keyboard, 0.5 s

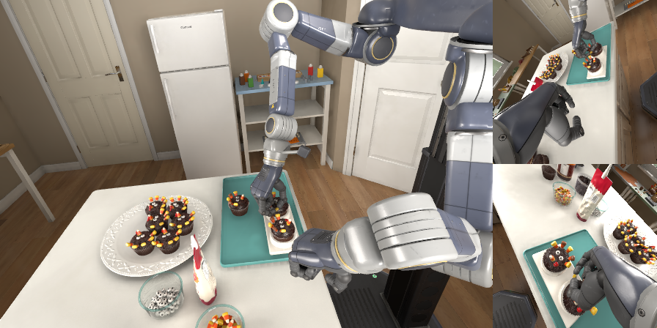R 36 514 580, 26 97 -4, -79 19 -58, 2, tips 17 34 106, 18 57 108, 6 44 69, -10 41 61, -22 40 56. L 90 428 302, -1 100 0, 62 0 -78, 9, tips 18 -30 106, 18 -65 108, 7 -43 74, -10 -40 66, -22 -39 59. Base. Camera 575, -5 52 86, 100 10 0

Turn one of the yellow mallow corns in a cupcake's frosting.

R> r6 s3 x2
